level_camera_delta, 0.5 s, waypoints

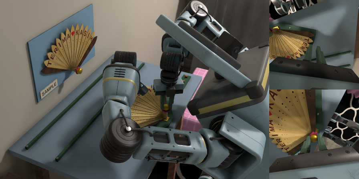R 152 821 1079, 0 100 0, 99 0 17, 23. L -14 756 958, 0 100 1, -82 1 -58, 14. Base. Camera 1700, 2 57 82, 100 -3 0

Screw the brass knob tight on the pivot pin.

R500500500500496500510 L500500500 B500500500
